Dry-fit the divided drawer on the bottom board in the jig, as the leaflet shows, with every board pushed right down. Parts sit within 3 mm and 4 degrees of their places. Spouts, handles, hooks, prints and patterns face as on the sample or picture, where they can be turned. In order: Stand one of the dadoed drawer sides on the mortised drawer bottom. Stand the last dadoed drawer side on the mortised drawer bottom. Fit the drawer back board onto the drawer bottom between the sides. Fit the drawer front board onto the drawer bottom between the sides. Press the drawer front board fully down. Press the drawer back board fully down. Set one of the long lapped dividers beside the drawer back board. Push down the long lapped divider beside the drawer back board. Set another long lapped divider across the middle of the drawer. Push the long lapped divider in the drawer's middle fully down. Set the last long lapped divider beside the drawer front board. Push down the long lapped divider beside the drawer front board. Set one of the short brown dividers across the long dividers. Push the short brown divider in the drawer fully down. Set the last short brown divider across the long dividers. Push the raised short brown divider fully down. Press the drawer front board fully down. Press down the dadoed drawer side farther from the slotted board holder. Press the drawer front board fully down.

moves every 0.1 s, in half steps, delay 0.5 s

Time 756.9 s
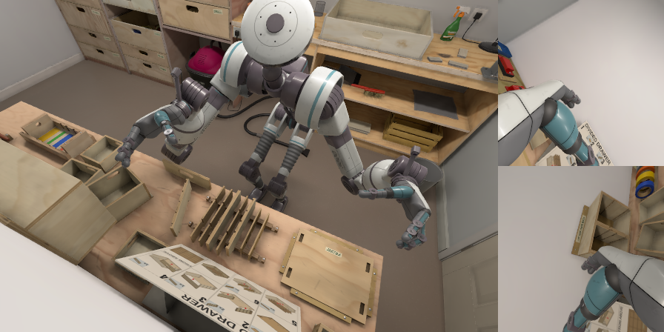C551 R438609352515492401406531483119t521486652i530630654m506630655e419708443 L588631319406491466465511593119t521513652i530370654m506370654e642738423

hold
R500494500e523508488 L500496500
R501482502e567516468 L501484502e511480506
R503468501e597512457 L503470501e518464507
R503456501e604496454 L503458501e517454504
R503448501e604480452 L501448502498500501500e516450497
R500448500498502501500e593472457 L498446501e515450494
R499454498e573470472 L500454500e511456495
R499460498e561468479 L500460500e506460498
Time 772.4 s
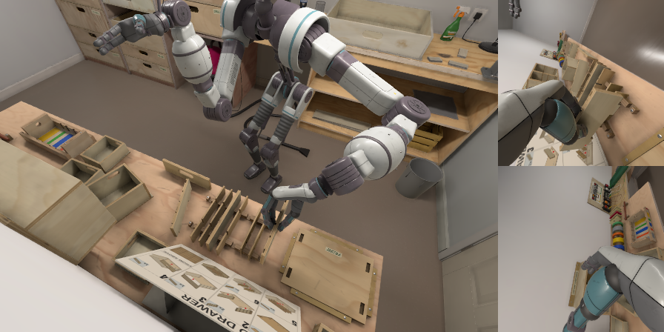C551 R405577434497492400405531501119t521486652i530630654m506630655e466685492 L529671330473581448589501455006t521456653i529430655m506429654e646635419

L597500451e500494498
L597502453e498492496
L597500453e497484490
L597502453e495478486
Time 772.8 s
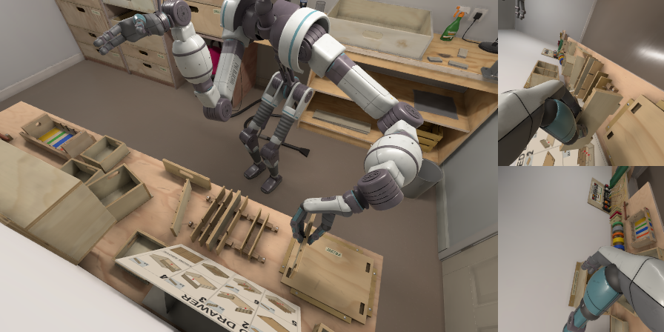C551 R405577434497492400405531501119t521486652i530630654m506630655e466684492 L550670319473581448589501455006t521456653i529430655m506429654e647643423

L597500451e493470482
L593508453e489466477
L582520458
L560534469
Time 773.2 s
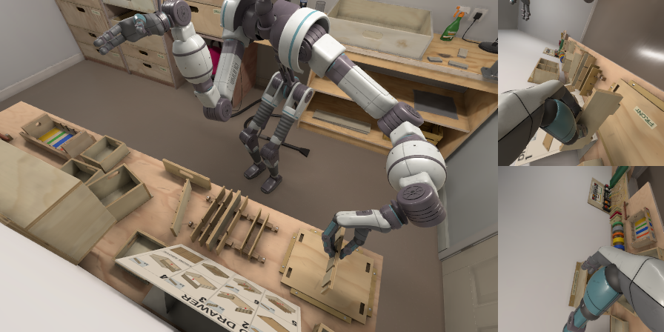C551 R406576434497492400405531501119t521486652i530630654m506630655e466684492 L572670309473581449589502455006t521456653i529430655m506429654e648642423

L531540484
L510532495
L502518498
hold
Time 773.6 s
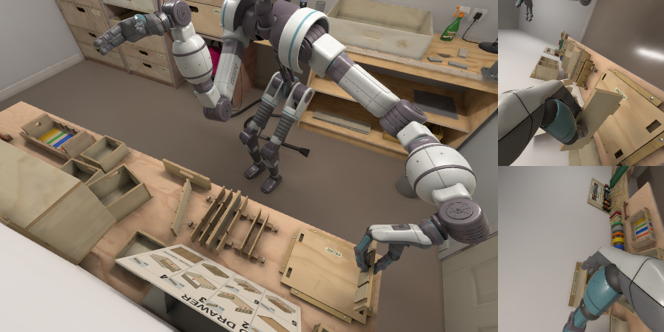C551 R406577434497492400405531501119t521486652i530630654m506630655e466684492 L593671299473581449589502455006t521456653i529430655m506429654e646637420

L500498500
hold
hold
hold
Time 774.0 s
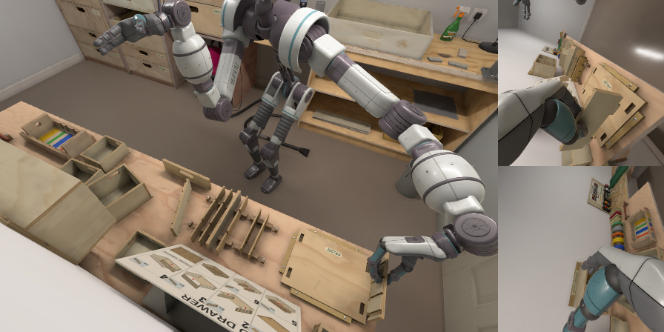C551 R406577434497492400405531501119t521486652i530630654m506630655e466684492 L601679295473582449590502456006t521456653i529430655m506429654e643636417

hold
L500512502
L500524504
L500532504500502500500
L500534504e498510500
L498532504502502500500
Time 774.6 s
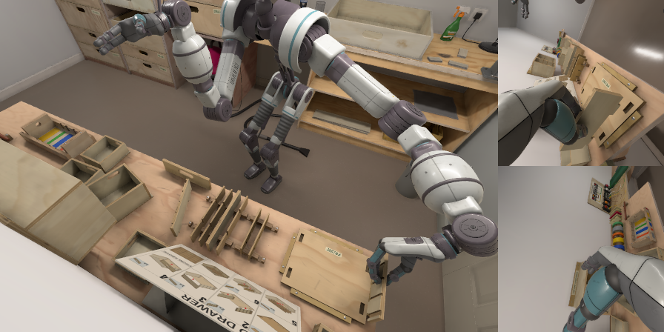C551 R406577434497492400405531501119t521486652i530630654m506630655e466684492 L601679294474582449590501456006t521456653i529430655m506429654e643636417

L500526504
L500512502
hold
L500500500
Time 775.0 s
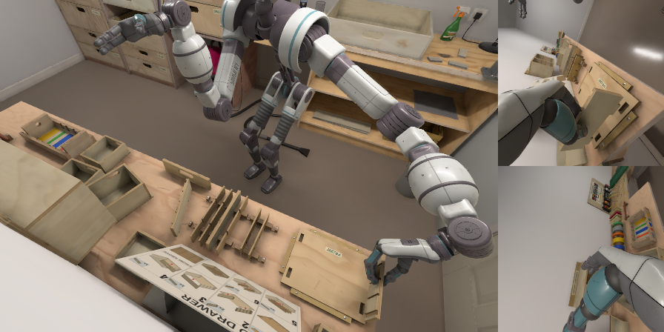C551 R406577434497492400405531501119t521486652i530630654m506630655e466684492 L601684295473582449589501455006t521456653i529430655m506429654e643638417

L500500500
hold
hold
hold
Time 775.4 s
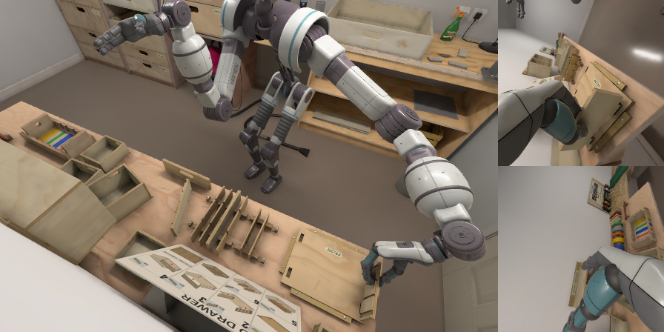C551 R406577434497492400405531501119t521486652i530630654m506630655e466684492 L601689296473582450589502455006t521456653i529430655m506429654e642640417

L500500500
L500504500
L500514500
L500522500
L500524498
L500522498
L500520500
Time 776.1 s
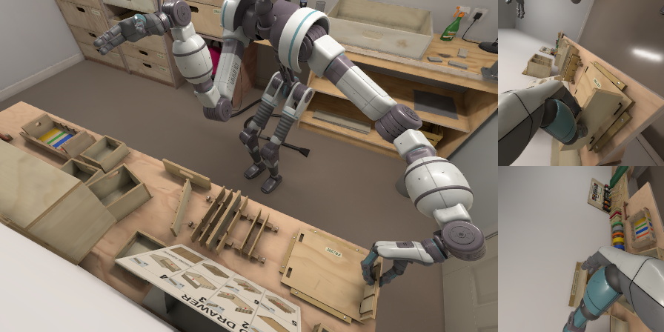C551 R406577434497492400405531501119t521486652i530630654m506630655e466684492 L601689296473582450589502455006t521456653i529430655m506429654e642640417

hold
hold
hold
Lt504479493
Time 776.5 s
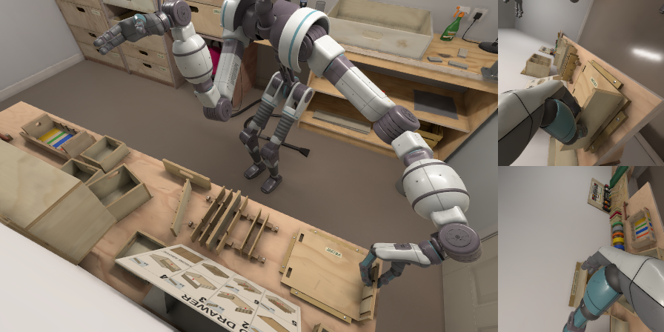C551 R406576435497492400405531501119t521486652i530630654m506630655e466684492 L601693295473582450589502455006t521456653i529430655m506429654e641642417

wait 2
L500508498502500502500
L502504500t503484495i500512496m500505498
L500502500t501495499i500504499m500502500
L500504500500500500500t500501500i500499500m500500499
Lm500499500
Li500499500
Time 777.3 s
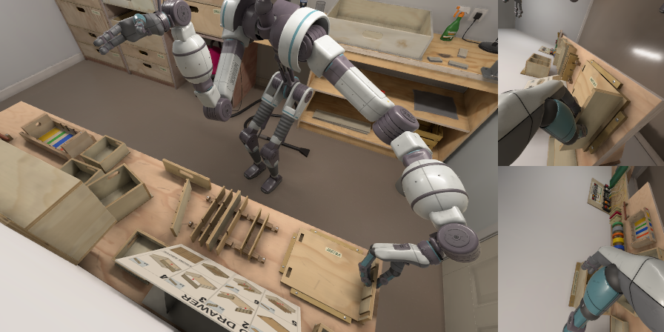C551 R405577435497492400405531501119t521486652i530630654m506630655e466684492 L601693296473582449589501455006t521456653i529430655m506429654e641643417

Lt500500499m500499500
Lt500503500i500497500m500497500
Lt500507500i500491499m500493500
Lt501509500i500490499m500492500
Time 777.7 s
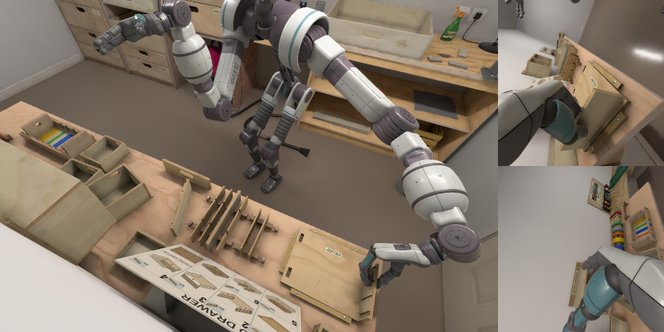C551 R406577434497492400405531501119t521486652i530630654m506630655e466684492 L601693296472582450589503455008t521457653i529429655m505428655e641643417

Lt501505500i500494500
Lt501501500
Li501501500
hold
